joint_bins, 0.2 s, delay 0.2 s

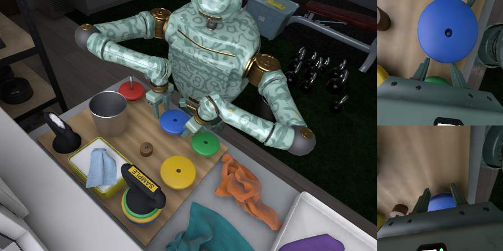R joints 110 27 -92 130 -122 96 -8, 390 -41 57, 1 14 -99, -99 13 1, 50. L joints 104 47 -87 133 117 -89 15, 409 103 58, -4 -30 -95, -99 12 0, 50. Torso joints 151. Base. Camera 941 297 782, -59 -22 -77, -51 85 15

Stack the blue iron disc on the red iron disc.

128 125 128 125 128 128 128 116 129 125 128 128 127 128 131 116 128 128 128 128
